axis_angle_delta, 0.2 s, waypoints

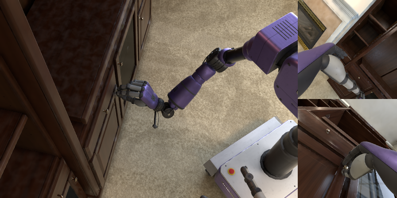R 648 -840 168, 70 -71 0, 0 0 100, 17, tips 26 55 218, 42 98 219, 11 98 219, -18 70 116, -37 68 105. L 655 10 656, 2 -98 -17, -100 -3 5, 168, tips 26 18 216, 37 -182 218, 7 -183 219, -22 -184 213, -49 -181 180. Camera 1098 128 1872, -29 -42 -86, -84 54 1

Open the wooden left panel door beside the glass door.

right position: 0.0 0.0 0.0; gripper: 1.3; thumb: 0.1 -0.1 0.0; index: 0.0 -0.5 0.0; middle: 0.0 -0.4 0.0; ring: 0.0 0.0 0.0; little: 0.0 0.0 0.0
left position: 0.0 0.0 0.0; rotation: -0.43 -0.90 -0.08 0.1; thumb: 0.0 0.0 0.0; ring: 0.0 0.0 0.0
